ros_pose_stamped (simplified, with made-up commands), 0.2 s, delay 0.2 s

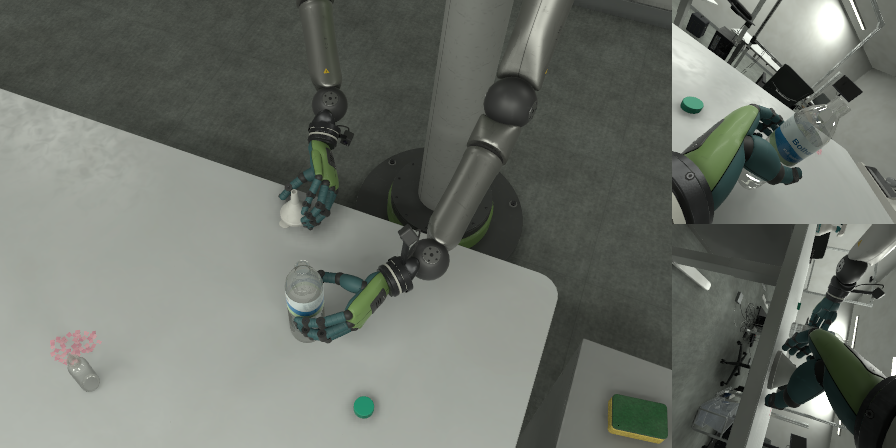R 623 170 765, 87 3 -50, -1 100 5, 77, tips 15 1 125, 21 93 126, 4 93 125, -12 94 122, -27 91 108. L 751 396 860, 70 -70 -14, -71 -70 0, 71, tips 15 -5 124, 21 -90 125, 4 -90 125, -12 -90 122, -27 -88 109. Camera 1042 894 1930, -33 -46 -83, -81 59 -1
right_pose: {position: {x: 0.6231, y: 0.1704, z: 0.7654}, orientation: {x: 0.010, y: 0.865, z: 0.026, w: 0.501}}
right_gripper: {position: 0.0774}
right_thumb: {thumb_x: 0.0150, thumb_y: 0.0009, thumb_z: 0.1249}
right_index: {index_x: 0.0209, index_y: 0.0934, index_z: 0.1257}
right_middle: {middle_x: 0.0041, middle_y: 0.0933, middle_z: 0.1253}
right_ring: {ring_x: -0.0124, ring_y: 0.0942, ring_z: 0.1217}
right_little: {little_x: -0.0272, little_y: 0.0914, little_z: 0.1083}
left_pose: {position: {x: 0.7514, y: 0.3964, z: 0.8602}, orientation: {x: 0.698, y: -0.292, z: 0.604, w: 0.251}}
left_gripper: {position: 0.0706}
left_thumb: {thumb_x: 0.0151, thumb_y: -0.0047, thumb_z: 0.1244}
left_index: {index_x: 0.0210, index_y: -0.0905, index_z: 0.1255}
left_middle: {middle_x: 0.0041, middle_y: -0.0902, middle_z: 0.1253}
left_ring: {ring_x: -0.0123, ring_y: -0.0904, ring_z: 0.1215}
left_little: {little_x: -0.0272, little_y: -0.0881, little_z: 0.1095}

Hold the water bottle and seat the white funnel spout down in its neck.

right_pose: {position: {x: 0.6230, y: 0.1701, z: 0.7606}, orientation: {x: 0.010, y: 0.865, z: 0.026, w: 0.501}}
right_gripper: {position: 0.0783}
right_thumb: {thumb_x: 0.0151, thumb_y: 0.0005, thumb_z: 0.1249}
right_index: {index_x: 0.0209, index_y: 0.0939, index_z: 0.1257}
right_middle: {middle_x: 0.0041, middle_y: 0.0940, middle_z: 0.1252}
right_ring: {ring_x: -0.0124, ring_y: 0.0938, ring_z: 0.1217}
right_little: {little_x: -0.0281, little_y: 0.0948, little_z: 0.1067}
left_thumb: {thumb_x: 0.0151, thumb_y: -0.0038, thumb_z: 0.1244}
left_index: {index_x: 0.0210, index_y: -0.0902, index_z: 0.1255}
left_middle: {middle_x: 0.0042, middle_y: -0.0898, middle_z: 0.1253}
left_ring: {ring_x: -0.0124, ring_y: -0.0908, ring_z: 0.1215}
left_little: {little_x: -0.0280, little_y: -0.0915, little_z: 0.1079}
